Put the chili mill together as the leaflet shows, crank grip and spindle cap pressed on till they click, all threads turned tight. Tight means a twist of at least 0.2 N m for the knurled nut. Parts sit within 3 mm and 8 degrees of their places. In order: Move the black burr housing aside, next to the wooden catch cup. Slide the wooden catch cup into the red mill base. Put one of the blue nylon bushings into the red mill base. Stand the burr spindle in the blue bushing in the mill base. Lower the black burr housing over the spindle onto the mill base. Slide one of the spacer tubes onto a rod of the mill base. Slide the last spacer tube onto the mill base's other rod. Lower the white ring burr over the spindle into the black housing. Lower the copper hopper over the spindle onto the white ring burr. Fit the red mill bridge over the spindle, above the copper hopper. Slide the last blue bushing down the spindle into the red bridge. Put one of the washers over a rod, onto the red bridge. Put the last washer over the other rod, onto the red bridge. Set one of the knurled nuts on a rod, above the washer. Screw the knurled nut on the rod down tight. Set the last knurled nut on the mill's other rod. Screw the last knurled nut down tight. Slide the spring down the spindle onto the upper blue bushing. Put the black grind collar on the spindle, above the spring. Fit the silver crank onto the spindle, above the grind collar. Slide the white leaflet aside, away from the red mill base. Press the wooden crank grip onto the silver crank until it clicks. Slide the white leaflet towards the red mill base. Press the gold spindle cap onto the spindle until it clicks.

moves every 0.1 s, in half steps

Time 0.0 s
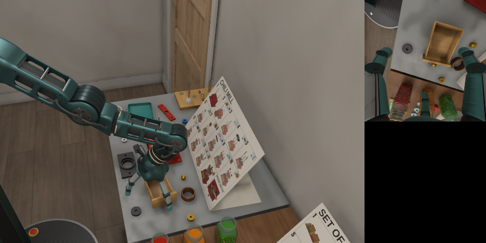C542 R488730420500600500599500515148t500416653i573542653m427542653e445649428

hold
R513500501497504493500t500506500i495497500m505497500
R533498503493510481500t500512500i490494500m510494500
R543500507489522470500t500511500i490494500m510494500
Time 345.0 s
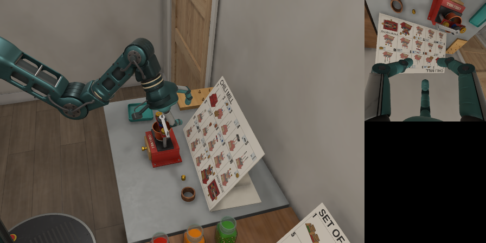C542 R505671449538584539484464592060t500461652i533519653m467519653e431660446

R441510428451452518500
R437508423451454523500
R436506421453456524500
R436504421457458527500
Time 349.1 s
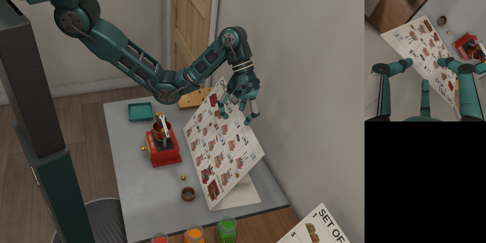C542 R556675457499600500440500580060t500461652i533519653m467519653e499664474

B525501539
B518501527
R498498494 B510501516
R497498493
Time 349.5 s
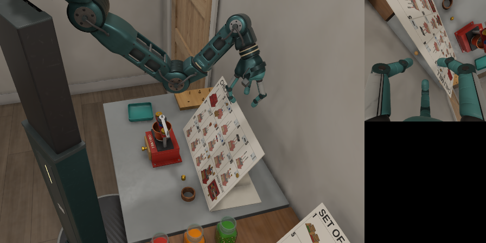C542 R562674475499600500433500574060t500461652i533519653m467519653e504664487

hold
hold
hold
hold
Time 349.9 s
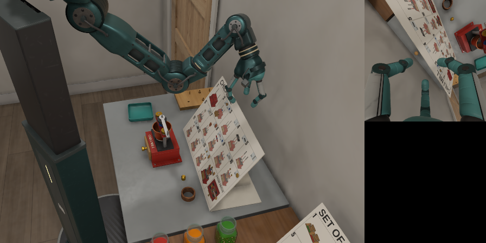C542 R562674474500600500433500574060t500461652i533519653m467519653e504664486

hold
R499518509 B500500500
R497532514500498500500
R496536512
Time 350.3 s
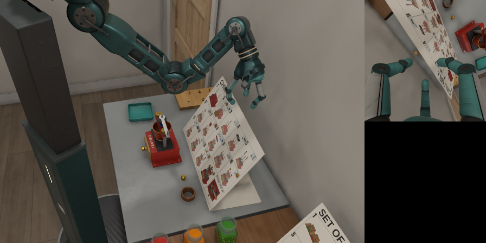C542 R562678475499600500432500574060t500461652i533519653m467519653e503666487

R498530507
R500520504
hold
hold
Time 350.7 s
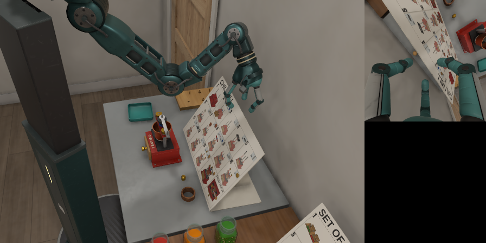C542 R562682476500600500432500573060t500461652i533519653m467519653e500668488

hold
hold
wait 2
R500520500
R500540500
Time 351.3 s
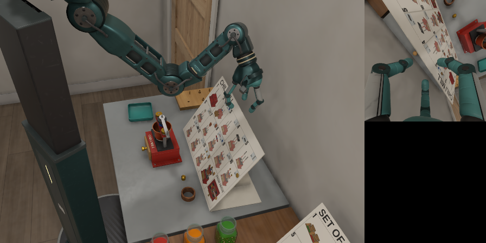C542 R562683476500600500432500573060t500461652i533519653m467519653e500669488

R498548501
R500540500
R500526500499498498500
hold
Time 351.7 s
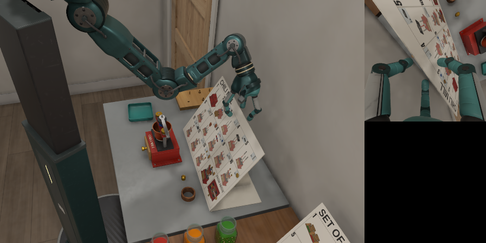C542 R562692476500600500432500573060t500461652i533519653m467519653e496672487

hold
hold
Rt500504501i495497500m505497500
hold
Rt500505500i495497500m505497500
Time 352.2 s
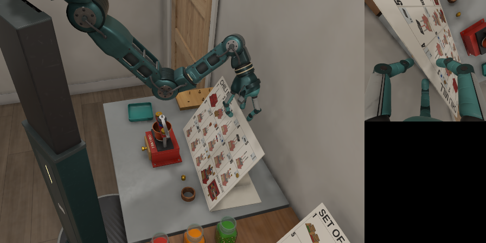C542 R562692476500600500431500573054t500464653i530517653m470517653e495672488

Rt500506500i495497500m505497500
Rt500506500i495497500m505497500
Rt500506500i495497500m505497500
Rt500506500i495497500m505497500
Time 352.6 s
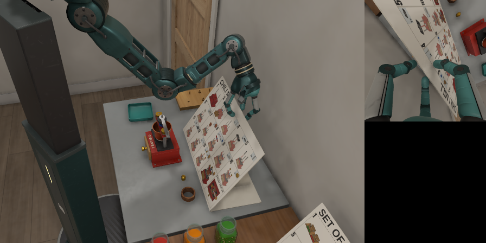C542 R562692476500600500431500573040t500471653i524514653m475514653e495672487

Rt500506500i495497500m505497500
Rt500506500i495497500m505497500
Rt500506500i495497500m505497500
Rt500506500i495497500m505497500
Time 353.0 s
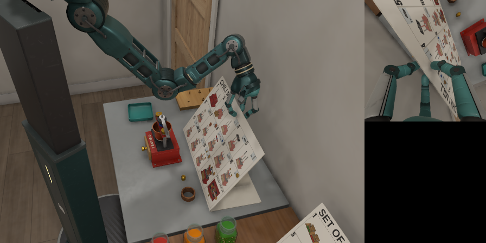C542 R562692476500600500431500573026t500479653i518511653m481511653e495672487

Rt500506500i495497500m505497500
Rt500506499i499499499m505497499
Rt500506500m505497500
Rt500505500m505497500
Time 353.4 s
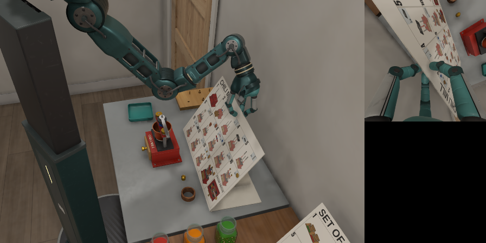C542 R561692476500600500432500573015t500486652i517510653m487507653e495672487

Rt500505500m505497500
Rt500506500m505497500
Rt500505500m505497500
Rt500501499m502499499
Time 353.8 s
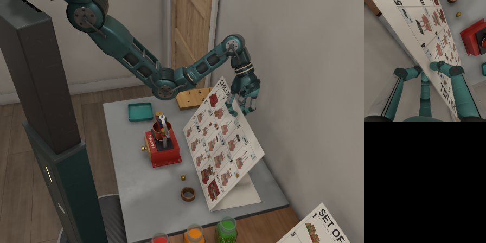C542 R562692476500600500431500573008t500492653i517510653m492504654e495672487

Rt500505497i492495497m507496495
R500500494m507496495
R501498480t500506498i492495497m508496496
R501498470500498500500t500506497i493496497
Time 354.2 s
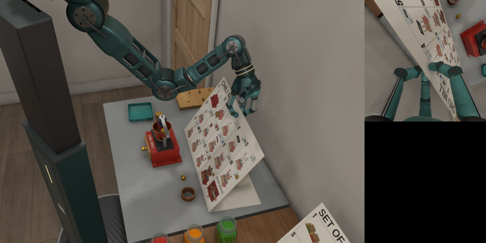C542 R562692474500600500431500573004t500493653i515508652m494504652e496672487

R501498468
R501498468502496499500t500507497i493496497
R501498468t500507497i492495496m509495495
R501498468499498498500t500508496i491495495m510494494
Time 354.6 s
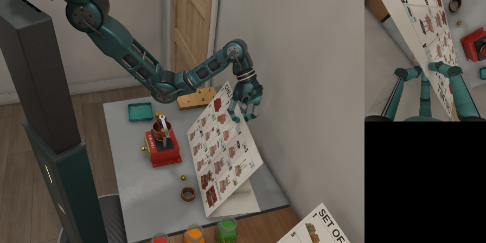C542 R562692467500600501430500571004t500493653i514508652m494504652e496672483

R501500468499498498500t500509495i489494495m511493493
R501500470500496500500t500510495i488493494m512493492
R501500470t500511494i487493493m514492491
R502500476499498498500i486492493
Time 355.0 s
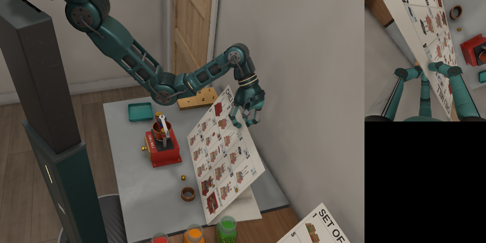C542 R562692460499600500429499570003t500493652i514508652m494504652e496672479

R500498489499498498500t500512493i485492492m515491490
Rt500513493i484491491m516491489
Rt500514492i483490490m517490488
R501500502i482490489m518489487
Rt500515491i481489488m519489486
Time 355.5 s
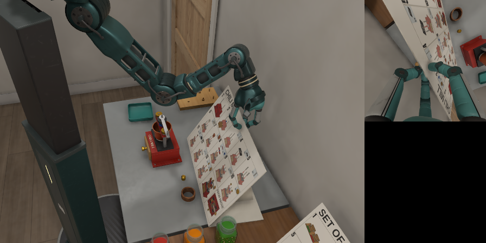C542 R562692460500600500428500570003t500494652i514508652m494503652e496672479

Rt500516491m520488486
Rt500517490i480488487m521488485
Rt500517489i479488486m522487484
Rt500518489i478487486m523487483
Rt500519488i477487484m523486482
R500500500501496497500t500520488i476486484m524486481
R497500499501490497500t500520487i475486483m525485480
R494500496499488498500t500521487i474485482m526485479
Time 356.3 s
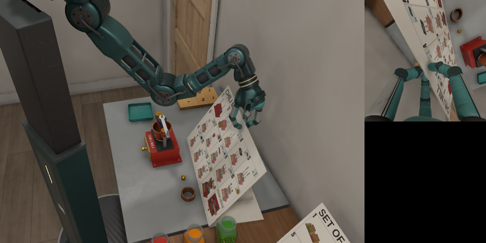C542 R562692460499600500426499568002t500494652i514508652m494503652e496672478

R494500496499486498500t500522486i473485481m527484478
R497502497501486497500t500522485i473484480m528484477
R496502495501486497500t500523485i472484479m528484476
R496502495501484497500
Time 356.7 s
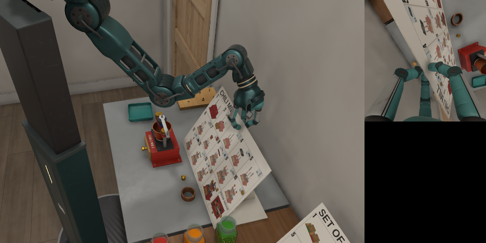C542 R561692459499600500421499561002t500494652i513508652m494503652e495672478

R496500495500486496500
R497502497500488496500
hold
hold
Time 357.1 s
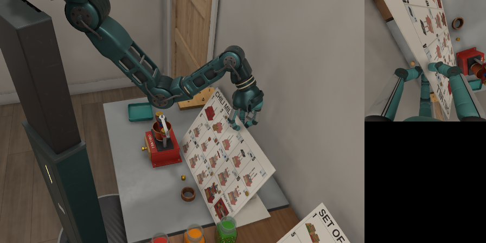C542 R560692458499600500416499555002t500494652i513508652m494503652e494673477

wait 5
Rt500518487i475486482m524486479
Rt500501495i490494492m507496492
Rt500481501i508505500m485509500
Rt500476501i515509501m478513501
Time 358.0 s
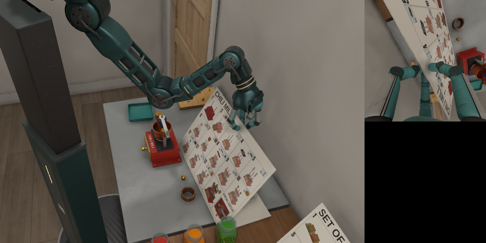C542 R561692458500600500416500555015t500484651i516509650m489506650e494673477

R500498500t500477502i517510502m474515502
Rt500488501i511506502m481511501
R498500501500500500500i504502501m494504501
Rm501500500
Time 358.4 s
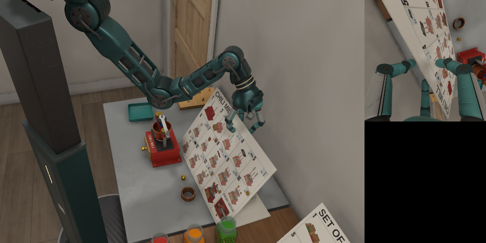C542 R560692458500600500416500554053t500467653i530517653m468518652e493674477

R503490501m503498500
R510472503
R512460504
R510462505
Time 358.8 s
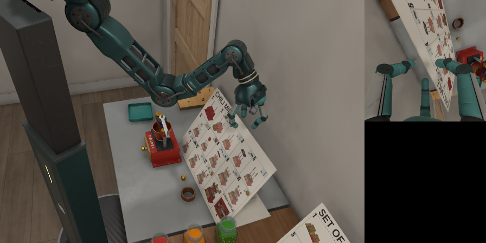C542 R562686459500600500416500554051t500467653i529517653m471517652e496671477

R508474504
R503488501
hold
hold
hold
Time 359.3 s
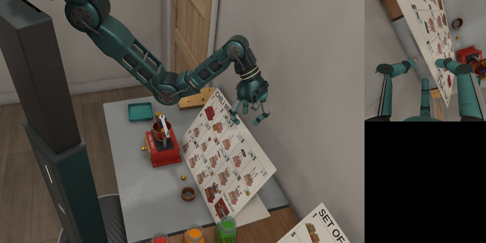C542 R563683459500600500416500554051t500467653i529517653m471517652e499669476

R510478515496504501500t500505500i495497500m504498501
R520456537491510504500
R523448568482518504500m504498500
R521454595476526505500t500504499i496498499m504498499
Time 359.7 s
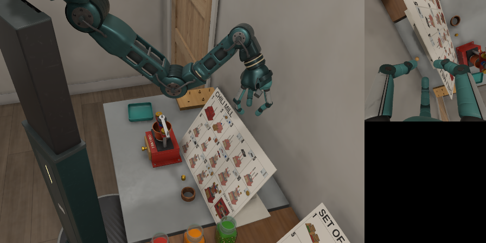C542 R566676466498600493420502560042t500471653i525515653m474515653e504664483

R514460606473528502500t500501500i499499500m502499500
R506466600473526497500
R498480575479518495500
R495496549486512497500
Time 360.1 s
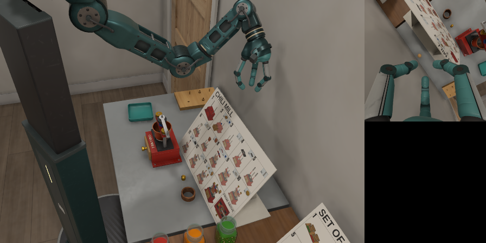C542 R568669486497597476433516572039t500473653i524514653m476514653e508658501

R497502520493506498500
hold
hold
R500500500
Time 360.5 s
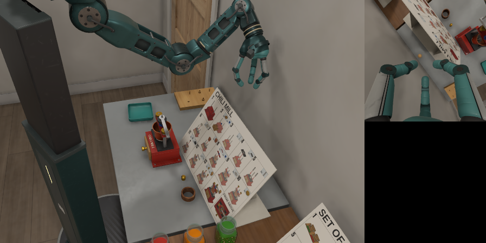C542 R567669489497596473435519573039t500473653i524514653m476514653e507657504

R499502503
R499510503e500510500
R500526500e500526500
R501542497e499540498
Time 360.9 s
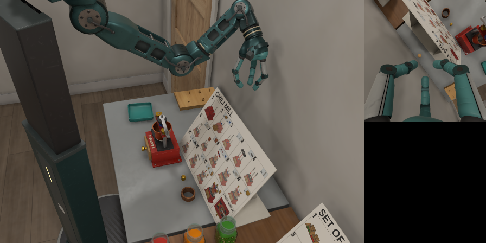C542 R567672489497596473435518573039t500473653i524514653m476514653e507660504

R501548497e499544498
R500544500e500542500
R500530500e503536501
R498512501
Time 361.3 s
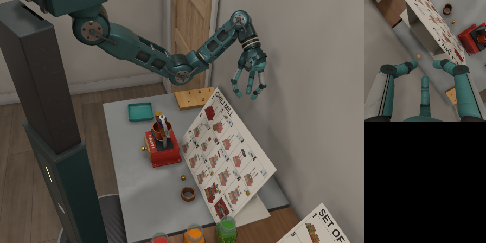C542 R567681489497596473435518573039t500473653i524514653m476514653e507669504

hold
R500500500
hold
hold
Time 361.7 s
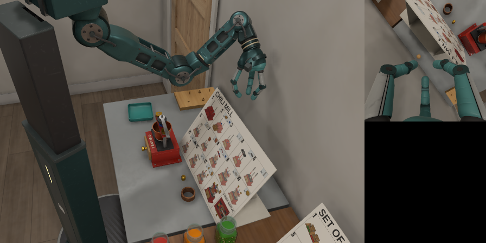C542 R567681489497596473435518573039t500473653i524514653m476514653e507669504

R490500529493502488500
R478504562484504474500
R469512593478504470500
R467524606475504473500
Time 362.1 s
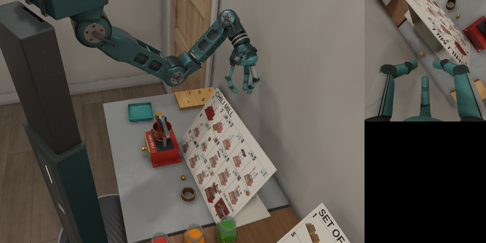C542 R564682500510593464440535572039t500473653i524514653m476514653e499675512

R473550600472506489500
R479576581468506501500
R481594548461506504500
R481602518455502500500
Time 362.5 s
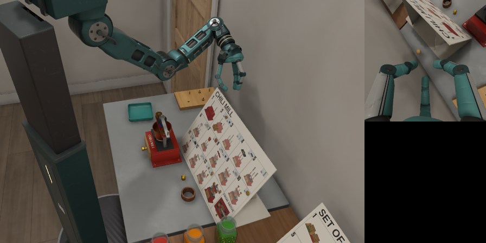C542 R558697516512580442445554563039t500473653i524514653m476514653e491677523

R499602498455488489500
R526598488461472481500
R538594499485464484500
R537590520513464495500
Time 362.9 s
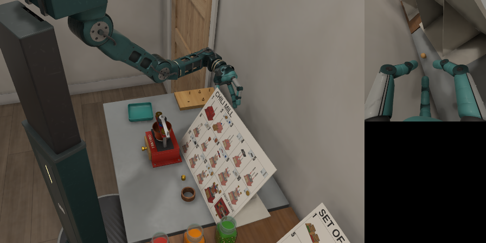C542 R562717516530561427444574538039t500473653i524514653m476514653e485681523

R529572526525474504500
R519552516523484504500
R514534491516490503500
R516520462
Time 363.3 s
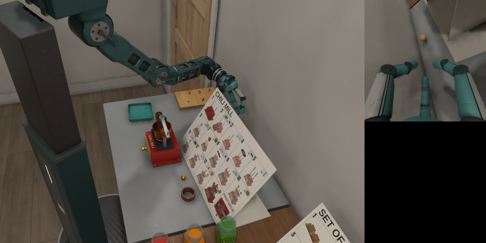C542 R567730519538571441437567540039t500473653i524514653m476514653e484684520

R518514446504498499500
R519514444
R519518444503500497500
R520520445
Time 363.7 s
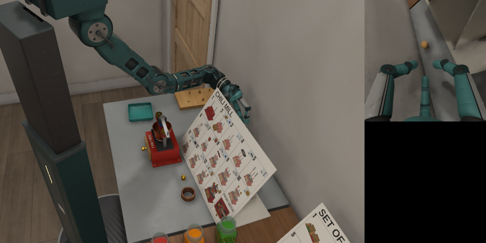C542 R572733507539572443437566541039t500473653i524514653m476514653e483688513

R519524448501498497500
R518526451502498499500
R517526455
R516524462
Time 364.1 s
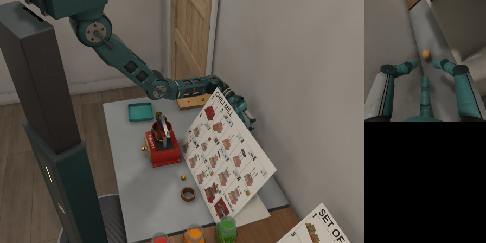C542 R576739496540573445437566541039t500473653i524514653m476514653e485689508

R511516477502500499500
hold
hold
hold
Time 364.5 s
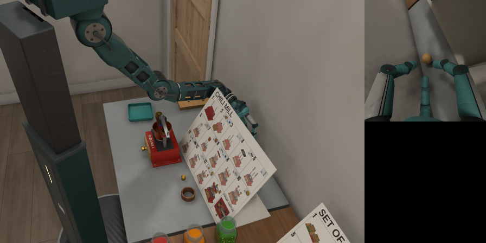C542 R577741493540573445438566542039t500473653i524514653m476514653e486688506

hold
hold
hold
R504508492
R506516483499500498500
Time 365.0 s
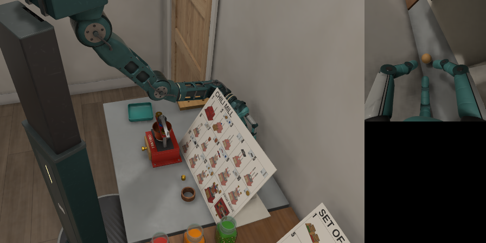C542 R577741493540573445438566542039t500473653i524514653m476514653e486688506

R507520478
R508520480501498497500
R507518485502498495500
R506516487505500492500
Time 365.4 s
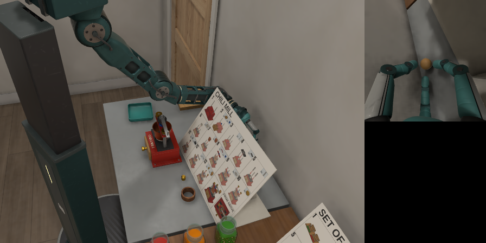C542 R579745489543572446439567542039t500473653i524514653m476514653e488687505

R505512490507502491500
R503512490507502491500
R504512492507502491500
R505512492507502491500
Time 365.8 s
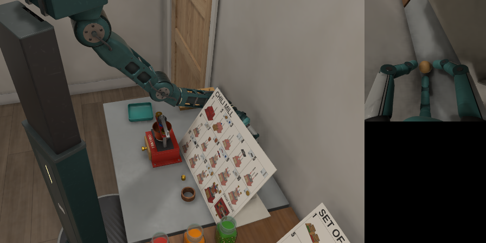C542 R580748487547572449444569546039t500473653i524514653m476514653e489687504

R505508492507500491500
R504508492506500493500
hold
hold
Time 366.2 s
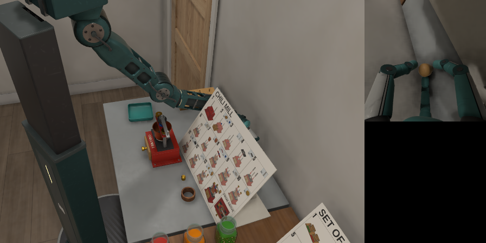C542 R581750485550572452448569549039t500473653i524514653m476514653e489687503

hold
Rt500506500i495497500m505497500
hold
Rt500506500i495497500m505497500
Rt500501500i495497500m506497500
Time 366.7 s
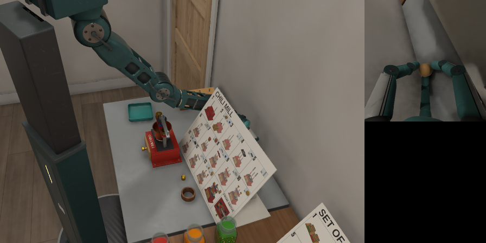C542 R581750485550572452448569549029t500477653i520512653m480511653e489687503

Ri499499499m505497499
Rt500503499i497498499m502499499
Rt500508497i491495496m507496496
Rt500512495i486492493m511493494
